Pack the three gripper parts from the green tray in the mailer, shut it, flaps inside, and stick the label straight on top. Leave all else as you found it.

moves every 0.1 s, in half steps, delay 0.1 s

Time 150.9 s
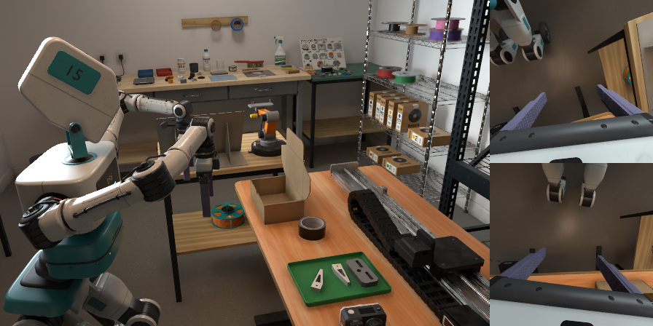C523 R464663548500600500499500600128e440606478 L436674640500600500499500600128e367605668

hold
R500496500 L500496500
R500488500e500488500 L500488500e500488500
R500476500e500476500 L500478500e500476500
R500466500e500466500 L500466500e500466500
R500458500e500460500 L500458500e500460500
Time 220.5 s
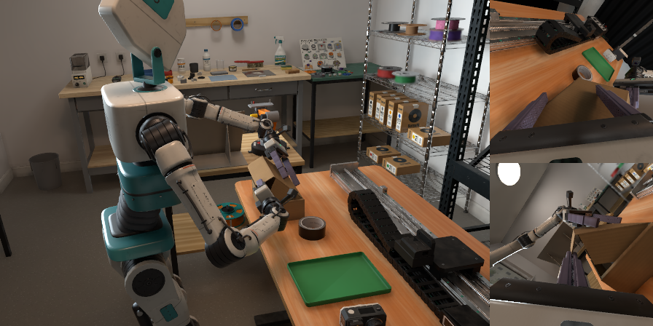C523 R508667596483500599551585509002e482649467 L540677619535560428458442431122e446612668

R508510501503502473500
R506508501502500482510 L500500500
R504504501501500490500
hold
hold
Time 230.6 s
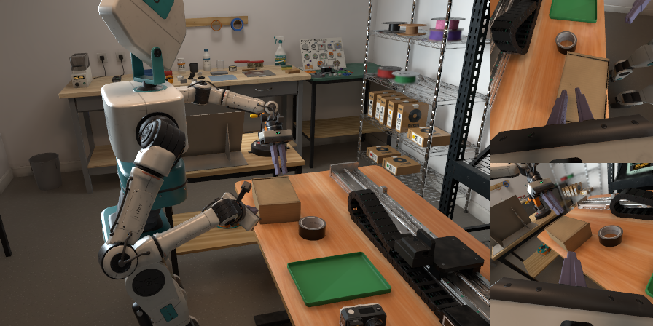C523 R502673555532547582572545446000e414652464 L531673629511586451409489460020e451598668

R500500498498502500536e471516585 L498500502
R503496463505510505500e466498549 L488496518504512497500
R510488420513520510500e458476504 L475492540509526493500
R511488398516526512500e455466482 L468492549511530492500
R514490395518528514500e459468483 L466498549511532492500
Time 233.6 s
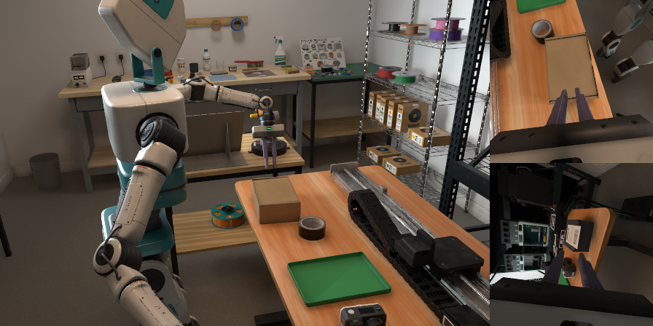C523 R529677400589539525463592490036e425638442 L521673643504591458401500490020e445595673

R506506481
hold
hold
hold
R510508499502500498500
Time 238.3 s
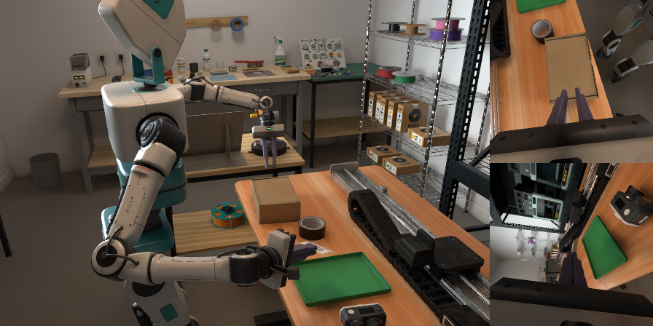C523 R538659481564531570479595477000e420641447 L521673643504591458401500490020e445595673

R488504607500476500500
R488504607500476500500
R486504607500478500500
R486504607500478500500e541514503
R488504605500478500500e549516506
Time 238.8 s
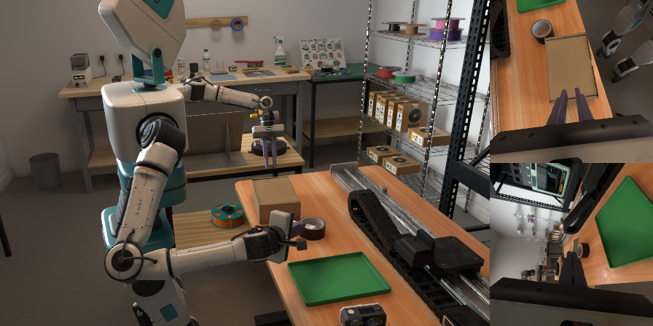C523 R534660511548531582485595473000e428643446 L521673643504591458401500490020e445595673

R488504605500478500500e555516505
R488506605500478500500e560516508
R488506607500478500500e565518516
R490506604500478500500e568520525
R490506604500480502500e569522533
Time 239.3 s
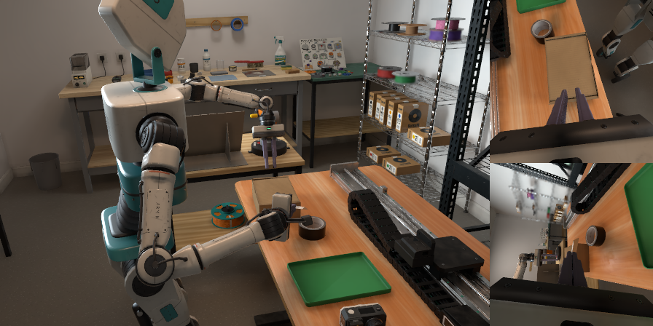C523 R531661541529531591491595471000e443648448 L521673643504591458401500490020e445595673

R490508604500480500500e568524543
R490508604500478500500e568526554
R490508604500478500500e565524564
R489508602500480500500e562520568
R490508604500480500500e558516575
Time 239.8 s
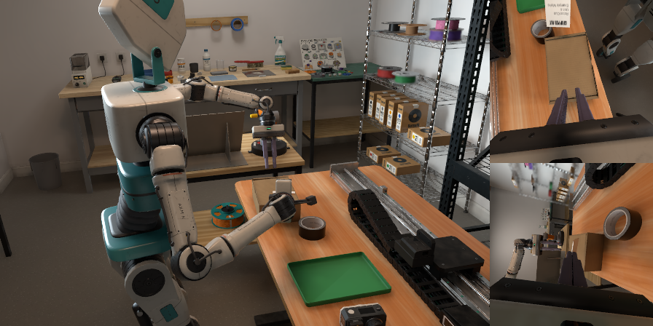C523 R528663570510531595497595470000e462654461 L521673643504591458401500490020e445595673

R490508604498480500500e555514581
R490508604498484500500
R491510600500488500500
R493508586500492500500
R495506565500496500500
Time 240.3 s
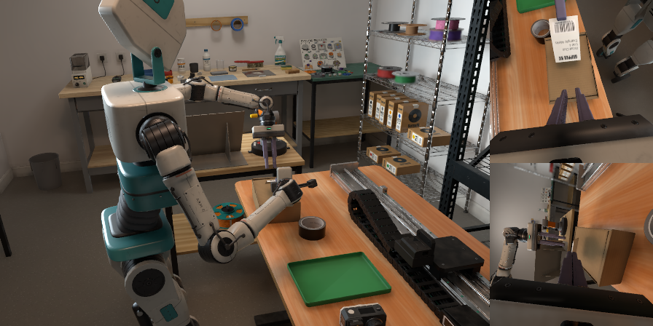C523 R525666599493531595502595469000e476657483 L521673643504591458401500490020e445595673

R497504539
R498502516500500500500
R501500504
hold
hold
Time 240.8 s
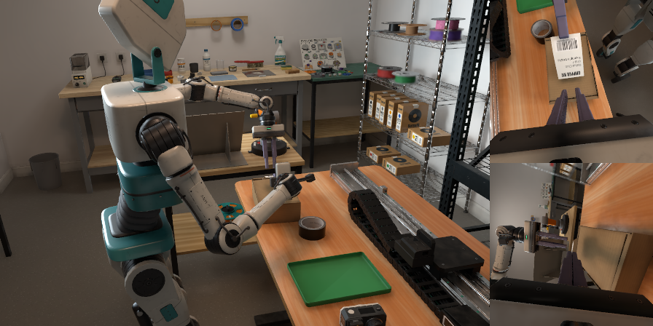C523 R524667609491531595503595469000e479657491 L521673643504591458401500490020e445595673

R503518496 L500504484500502500500
R505536491 L502508467
R505542493 L503516461
R502540498 L503522463
R500540500 L503524465
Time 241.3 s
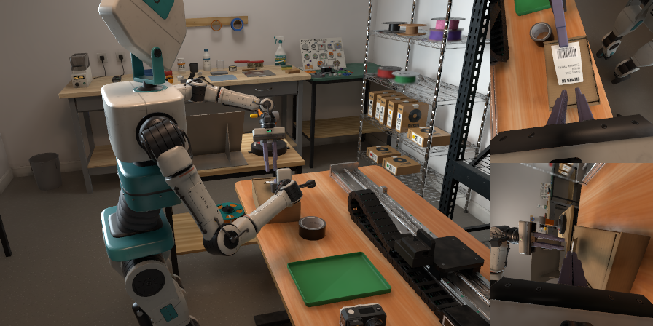C523 R525673607491531595503595469000e478658491 L522675637504591458400500491020e446596672

R500536500 L504524469
R500528500 L501524478
R500518500 L502524484
R500508500 L501524490
L501522496
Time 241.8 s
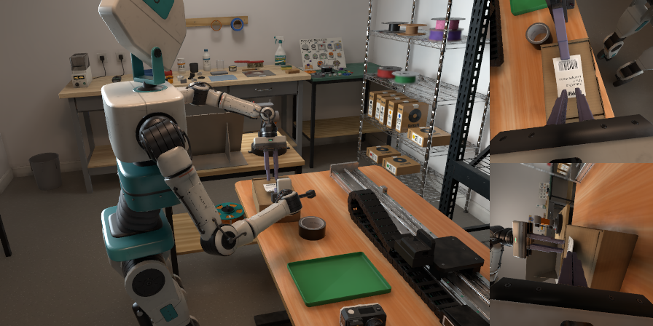C523 R525681608491531595503595469000e476659492 L522682630504591458400500491020e448599670

L500516500
R500500500500500500510 L500510500
R500500500500500500508
hold
hold
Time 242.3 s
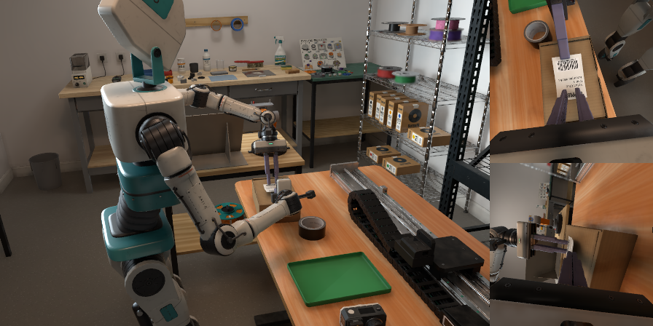C523 R525681608492531595503595469000e476659492 L522685629504591458400500491020e449601669

hold
hold
hold
hold
hold
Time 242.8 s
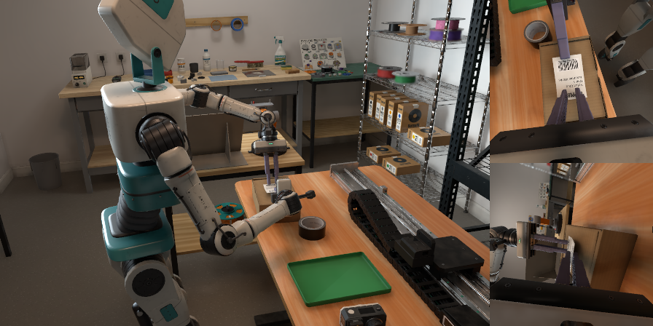C523 R525681608491531595503595469006e476659492 L522685629504591458400501491020e449601669

R503500490
R503498477500500500494
R504492469496498501500
R502486471494498501500e503496477
R501482494488500500500e511494492
R497480525484500498500
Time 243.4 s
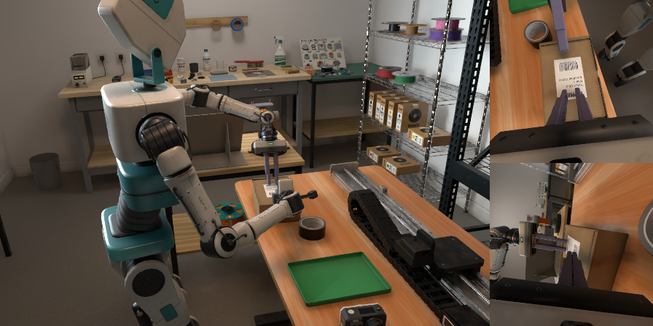C523 R525680602491533594503594467000e476658488 L522685629504591458400501491020e449601669

R497490555486500498500
R493506572488500500500
R495516565490500499500
R497520551492500499500
R498526531
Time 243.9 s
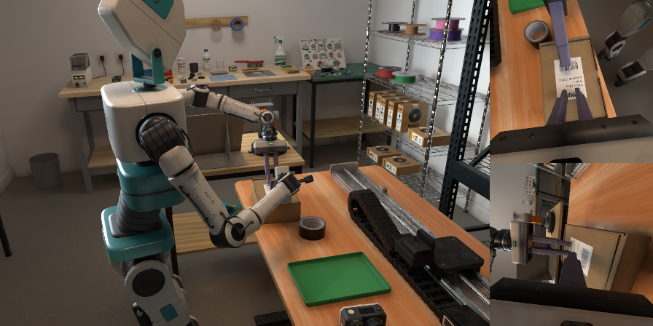C523 R524679615491545589504589455000e483656498 L522685629504591458400501491020e449601669

R498530514
R501524494
R503512477
R505510465
R506510457
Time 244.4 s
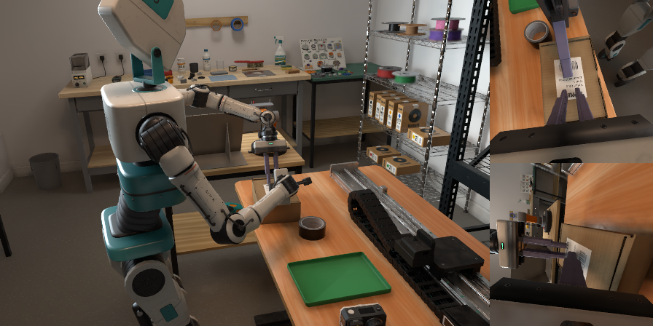C523 R524684618491546589505589455000e482656500 L522685629505591458400501491020e449601669

R506510457
R505510459
R504510467
R505510477
R504510485
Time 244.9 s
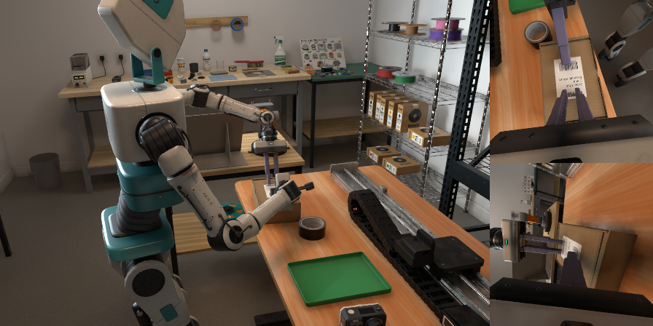C523 R524684609491545589505589455000e481657493 L522685629505590458400501491020e449601669

hold
hold
hold
R503492492 L498490502
R502472486496502501540 L499470508500500502540
R504450467498500500540 L499448526
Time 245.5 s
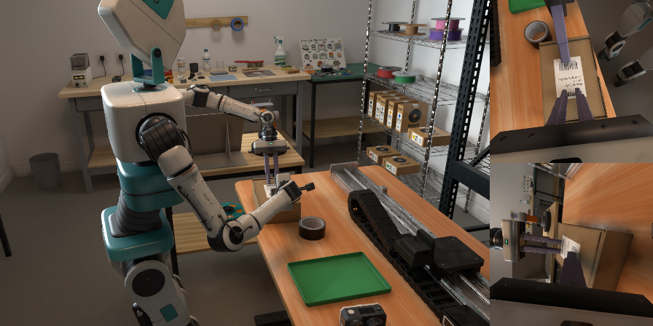C523 R525683608491546588504589454000e481656492 L522684629504591458400500491020e448601670

R504440443498500500540e504488455 L494438547
R508438424500500500540 L494436561
R507440414500500500537 L493436570
R508440412 L493438570
R508444420 L493444566
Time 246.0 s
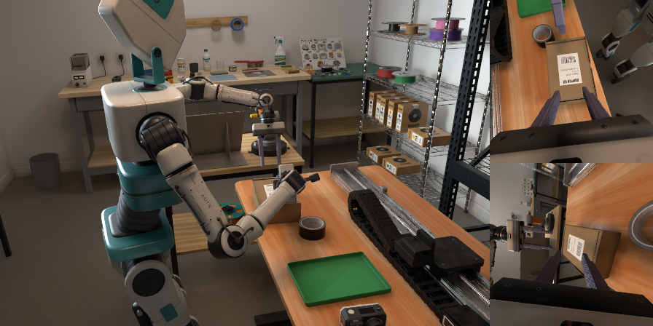C523 R527668591492547588504588453060e482653478 L521668643504591458400500491060e444594674

R504458441 L494460549
R503474463 L498474531
R502488482 L500490514
R501498494500498500500 L501498504
hold
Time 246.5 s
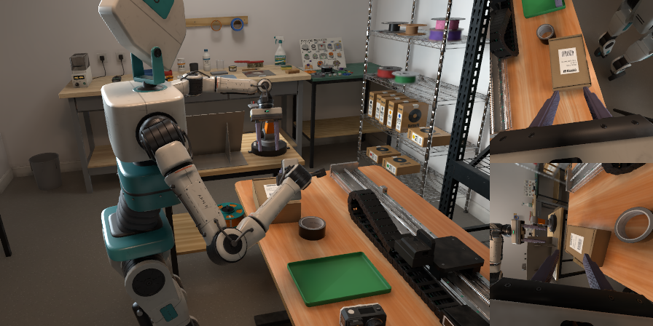C523 R528658577492547588504588453060e482648467 L520658654504590457400500491060e443590675

hold
hold
hold
hold
hold
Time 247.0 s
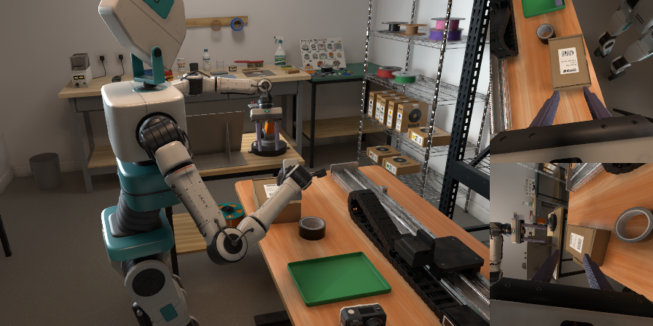C523 R528658577492547588505588453060e483648467 L520658654504591458400500491060e443590675

hold
hold
hold
hold
hold
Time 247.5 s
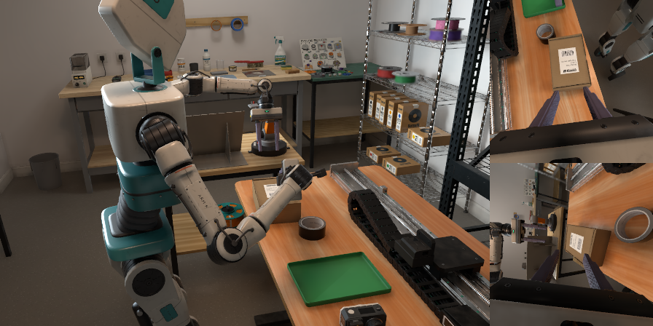C523 R528658577492547588505588453060e483648467 L520658654504591458400500491060e443590675

done
